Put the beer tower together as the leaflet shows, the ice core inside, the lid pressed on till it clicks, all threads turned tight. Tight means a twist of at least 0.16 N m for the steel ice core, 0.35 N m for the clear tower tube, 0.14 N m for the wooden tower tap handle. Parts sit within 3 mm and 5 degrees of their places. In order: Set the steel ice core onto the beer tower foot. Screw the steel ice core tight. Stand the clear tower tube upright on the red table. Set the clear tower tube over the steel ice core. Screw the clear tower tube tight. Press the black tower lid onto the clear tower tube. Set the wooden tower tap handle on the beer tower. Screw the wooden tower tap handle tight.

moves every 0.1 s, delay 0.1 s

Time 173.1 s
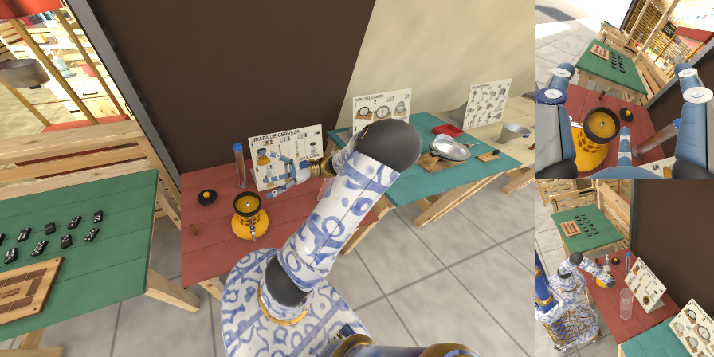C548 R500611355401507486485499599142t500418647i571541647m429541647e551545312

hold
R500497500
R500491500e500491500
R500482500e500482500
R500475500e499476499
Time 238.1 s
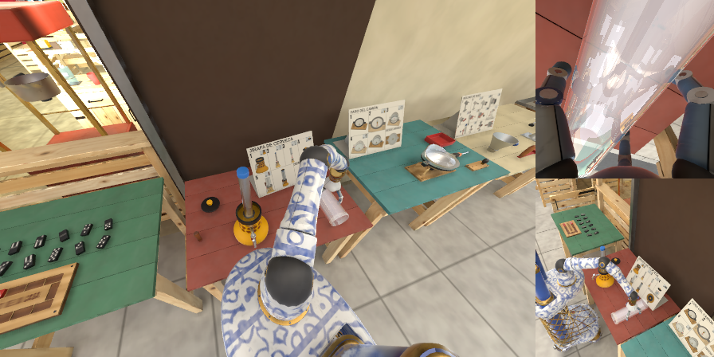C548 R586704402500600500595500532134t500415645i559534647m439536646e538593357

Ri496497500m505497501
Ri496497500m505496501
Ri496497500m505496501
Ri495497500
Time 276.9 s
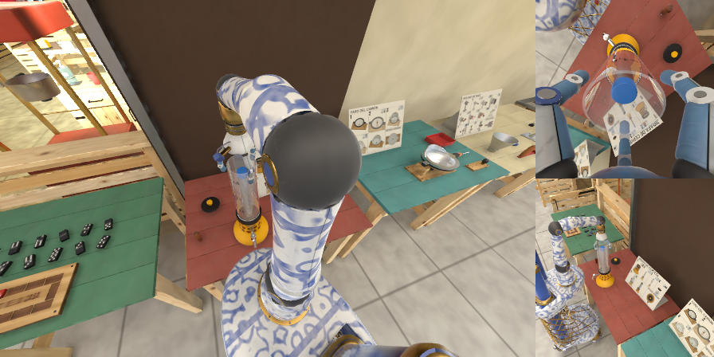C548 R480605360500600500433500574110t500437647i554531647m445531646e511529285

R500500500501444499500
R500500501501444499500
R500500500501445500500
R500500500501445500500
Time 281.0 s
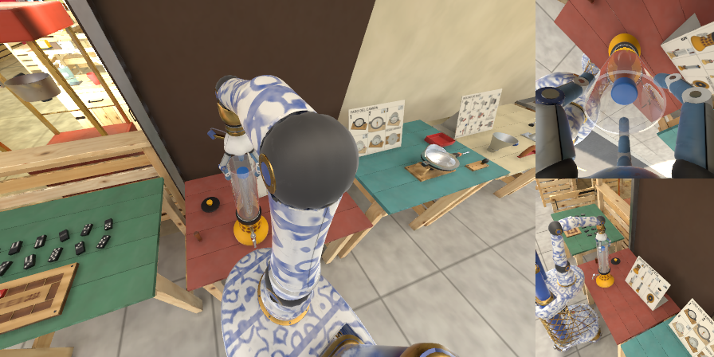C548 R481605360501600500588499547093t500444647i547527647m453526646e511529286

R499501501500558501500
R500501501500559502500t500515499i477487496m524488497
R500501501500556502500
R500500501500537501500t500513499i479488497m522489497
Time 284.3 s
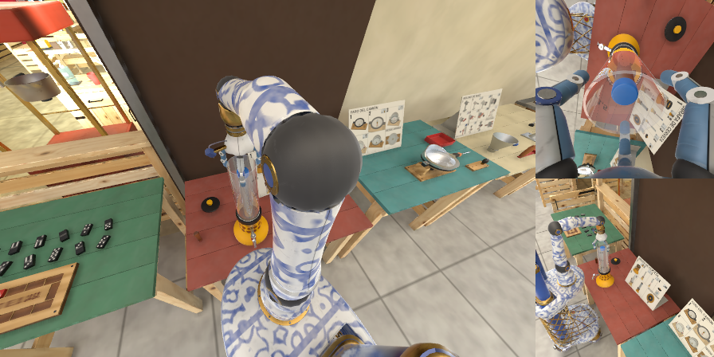C548 R481605360500600500466500594111t500437647i555532647m445532646e511529285

R500500500501442500500
R500500500501442500500
R500500500501442500500
R500500500501443499500
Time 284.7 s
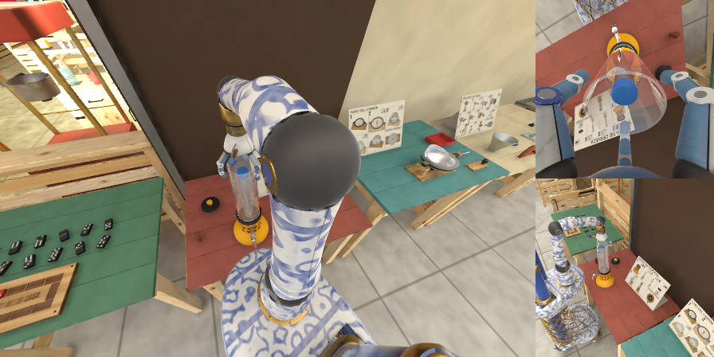C548 R481605360500600500407500538111t500437647i555532647m445532646e511529285

R500500500501443499500
R500500500501442500500
R500500500501442500500
R500499500501443500500
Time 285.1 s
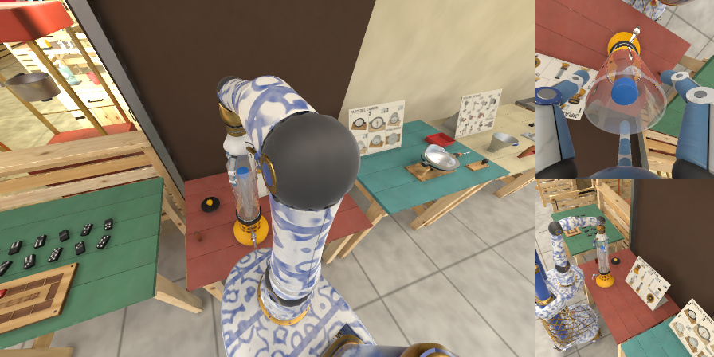C548 R481606360500600500410500456111t500437647i555532647m445532646e511529285

R500499500501445500500
R500500500501463500500
hold
R500500500500498500500
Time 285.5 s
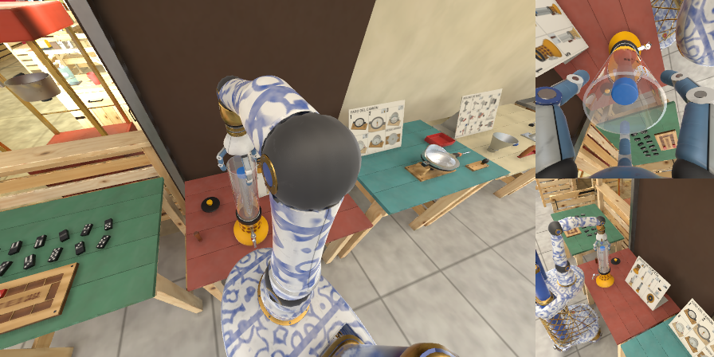C548 R481605360500600500445500417111t500437647i555532647m445532646e511529285

hold
hold
Rt500504499i498499500m503498500
Rt500507499i493496500m508495500
Rt500506500i491495500m505497500
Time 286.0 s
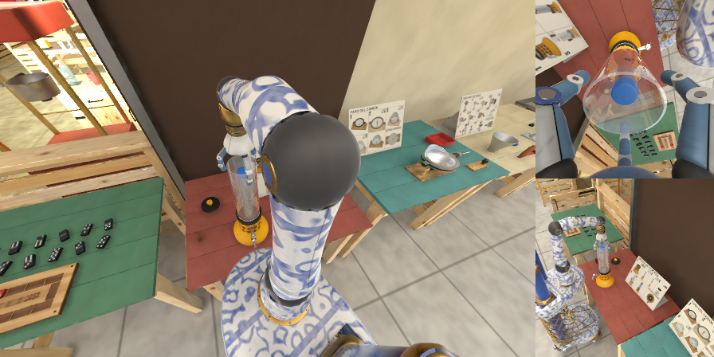C548 R481605360500600500445500417104t500441646i553531646m448530646e511529285

Rt500502500i495497500m505497500
Ri499500500m504498500
Rt500501500
Rt500502500m501500500
Rt500504500
Rt500505500i492495500m508495500
Rt500519498i474484496m527484496
Rt500533494i458475487m543475487
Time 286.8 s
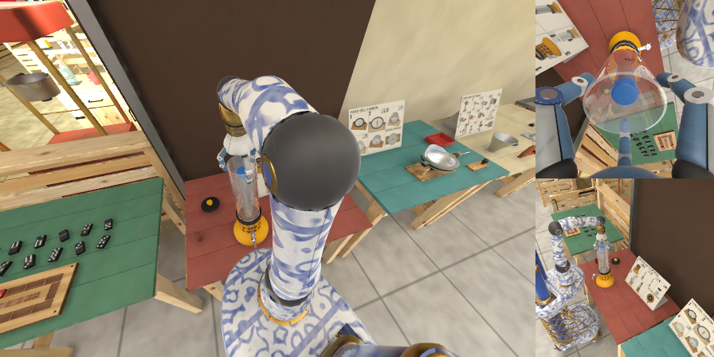C548 R481605360500600500444500417093t500445646i548527646m453527646e511529285

Rt500535492i456475485m545474484
R501500500500502500500t500531495i461479489m540478488
R501500500500520500500t500525497i467482493m534482492
R501500500499543500500t500519498i473486495m527485495
R500500500499556500500t500515499i478489497m522487497
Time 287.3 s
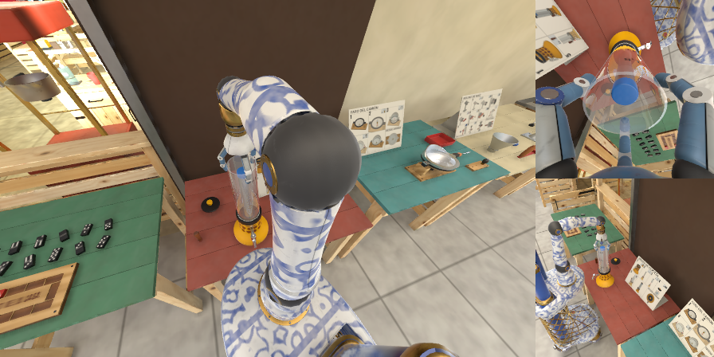C548 R481606360500600500430500429092t500446646i548527646m453527646e511529285

R500500500499558500500t500512500i481490498m519489498
R500500499499558500500t500511499i482491498m517490498
R500500500498559500500t500512499m518490498
R501500500498559501500t500514499i480491498m520489498
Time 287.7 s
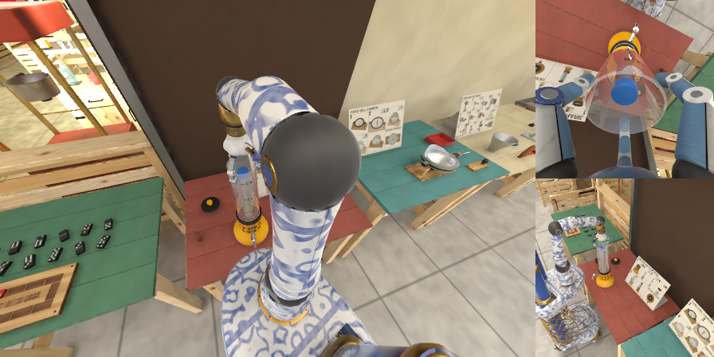C548 R481606360501600501400501504093t500445646i548527647m453527646e511529285

R501500500499558501500
R500500499499557501500
R500500500499558501500t500515499i478490497m521488497
R500501500498559501500
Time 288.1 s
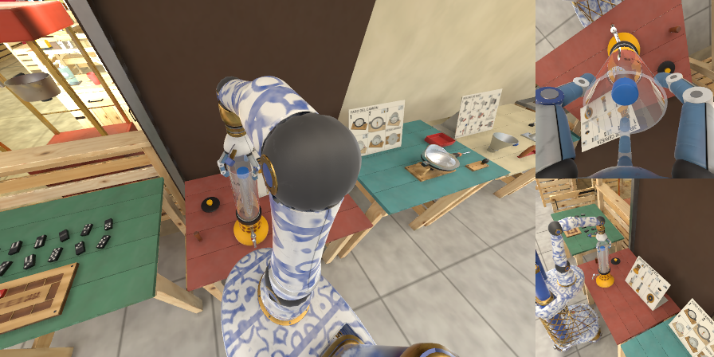C548 R481606360501600501436500577093t500446646i548527647m453527646e511529285

R500501500498559501500
R500500500499559501500
R500500500499558501500
R500501500499558501500
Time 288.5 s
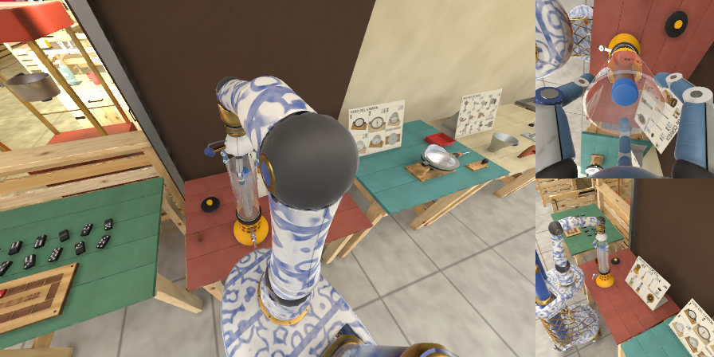C548 R481606360501600500515500599093t500446646i548527647m453527646e511529286

R500501500499558501500
R500501500500558501500
R500501500500559501500
R500501500500559501500t500514499i478491498m520489498
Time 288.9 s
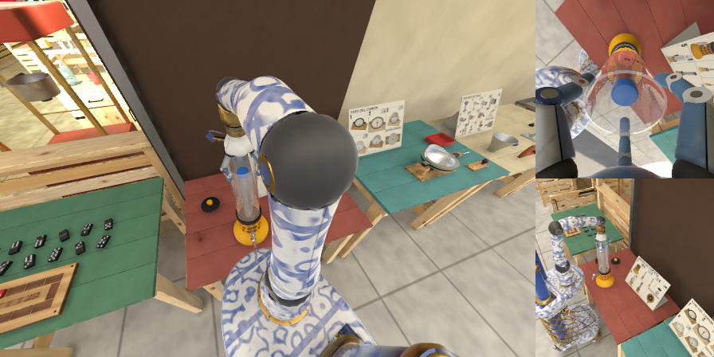C548 R481606360501600500583499555093t500446646i548527647m453527646e511529286

R500501501500558501500
R500501501500559501500
R500501501500556501500
R500501500500537501500
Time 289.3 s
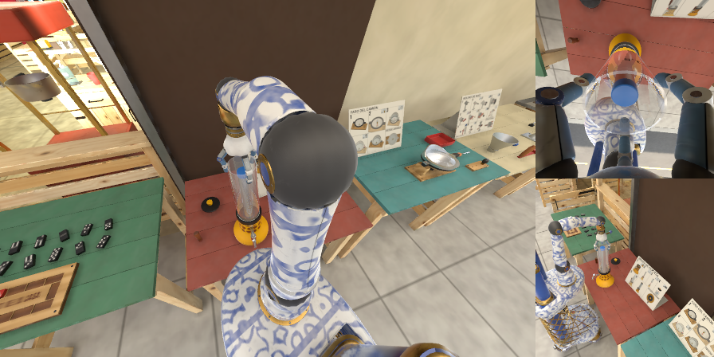C548 R481606360501600500597499474093t500445646i547527647m453527646e510529286

R500500500500515501500
hold
Rm522489497
Rt500512499i483493498m518491498
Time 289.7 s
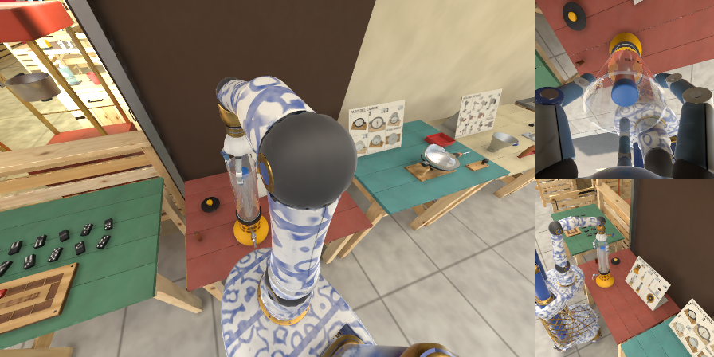C548 R481606360501600499588499453095t500445647i548528647m452527646e510529286

Rt500504500i493497500m507497500
Rt500499500i501500500m499500500
Rt500499500i501500500m499501500
Rt500498500i501501500m499501500
Rt500498500i502501500m499501500
Rt500495500i504503500m496503500
Rt500494500i506503500m494504500
Ri504502500m496503500
hold
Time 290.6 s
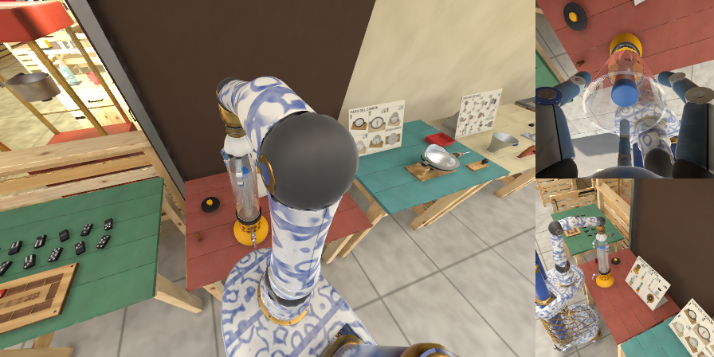C548 R481606360500600500589500453108t500438647i554531647m446531646e511529286

hold
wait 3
R500500500500498500500
R501500500501479500500
R501499500501457500500
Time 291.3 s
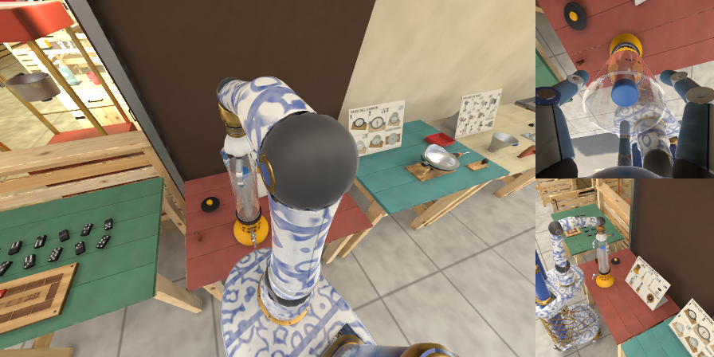C548 R481606360500600500593500463110t500437647i554531647m446531646e511529285

R501499500501445500500
R500500501501443500500
R500500500501442500500
R500500500501442500500
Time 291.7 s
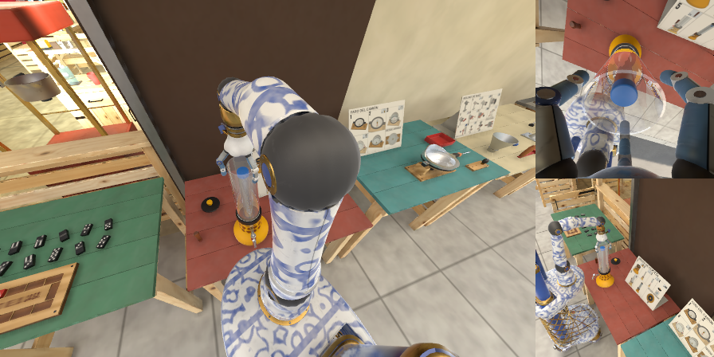C548 R481606360500600500591500542110t500437647i554531647m446532646e511529285

R500499500501442500500
R500500500500442500500
R500500500500442499500
R500500500501441499500
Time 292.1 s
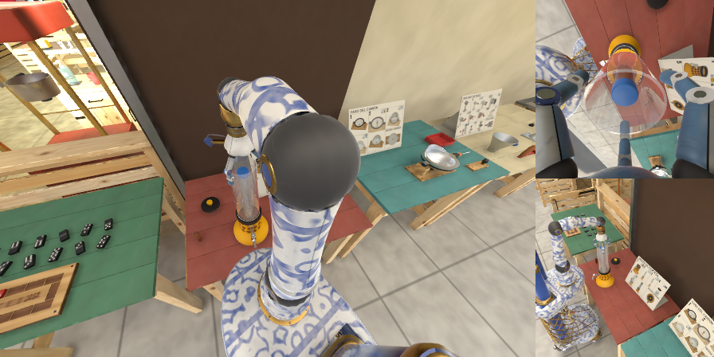C548 R481606360500600500529500596110t500437647i554531647m446532646e511529285

R500500500501442500500
R500500500501443500500
R500500500501442500500
R500499500501443500500
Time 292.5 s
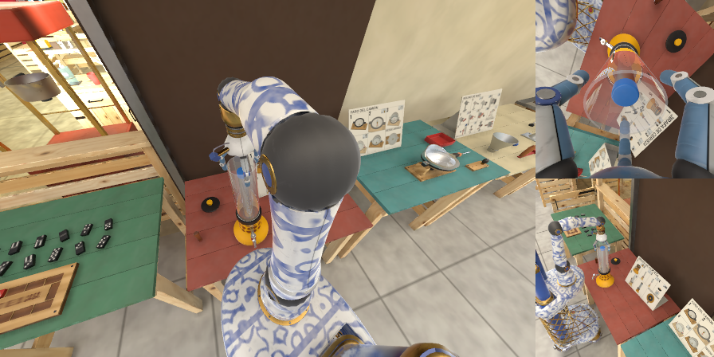C548 R481606360500600500449500586110t500437647i554531647m446532646e511529285

R501499500500442500500
R501500501501442499500
R500500501501442499500
R500500500501441500500
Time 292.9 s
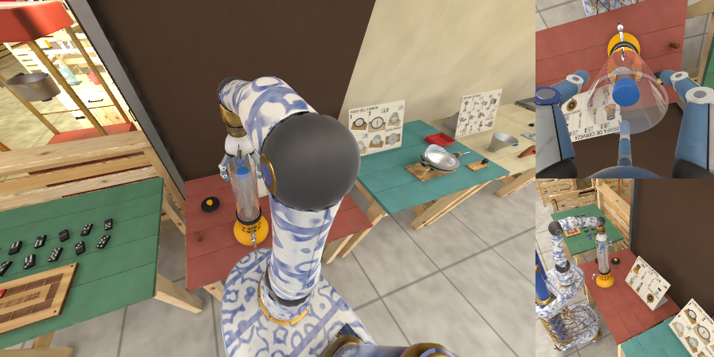C548 R481606360500600500402500519110t500437647i554531647m446532646e511529285

R500500500501442500500
R500500500501443500500
R500500500501442500500
R500500500501445500500
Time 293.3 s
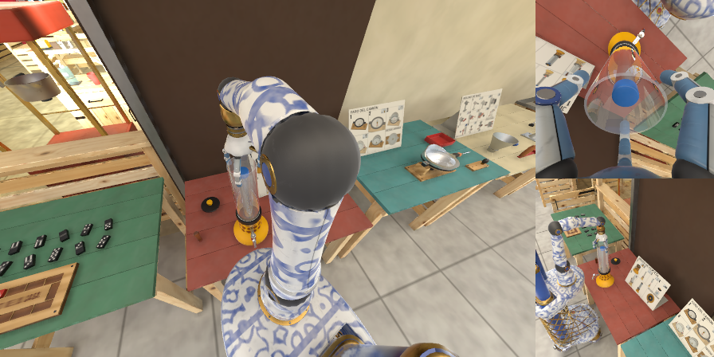C548 R481606360500600500420500440110t500437647i554531647m446532646e511529285

R500500500501463499500
R500499500500484499500
hold
R500500500
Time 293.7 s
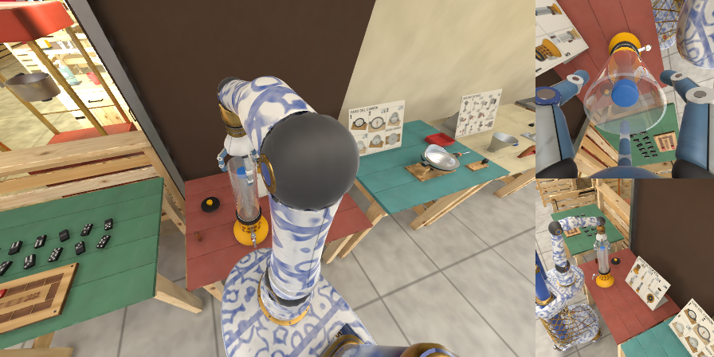C548 R481606360500600500444500417110t500437647i554531647m446532646e511529286

Rt500506500i498499500m503498500
Rt500509500i493496500m505497500
Rt500507500i491495500
Rt500502500i496498500m505497500
Rm505497500
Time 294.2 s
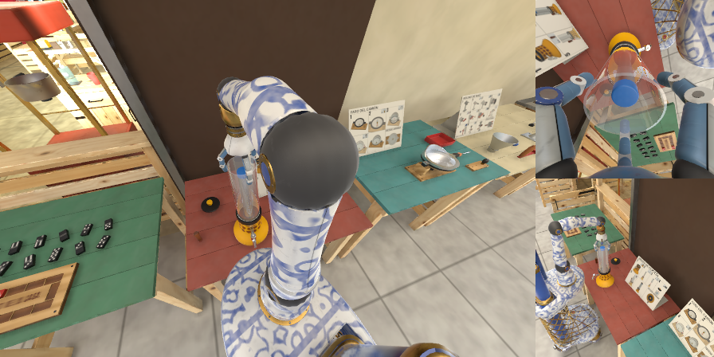C548 R481606360500600500444500417097t500444647i549528647m450529646e511529286

Rm501499500
Rt500502500
Rt500504500
Rt500511499i484491499m517490499
Rt500526496i466480492m535480492
R500500500500503500500t500537491i452473482m548472482
R500500500500521500500t500533493i456476486m544475486
R501500500500542500500t500528495i462480490m538478490
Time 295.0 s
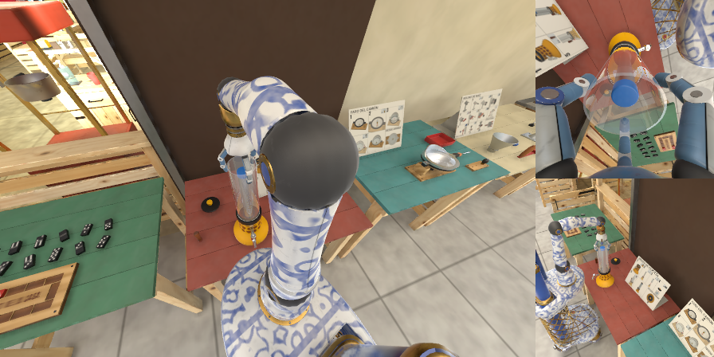C548 R481606360501600500440500420092t500447646i548526646m453527646e511529286

R501500500499554501500t500521497i470485494m530483494
R500501500499556501500t500515499i477489497m522487497
R500501500499557500500t500511500i482492499m518489499
R500501500499557500500t500509500i484493499m515491499
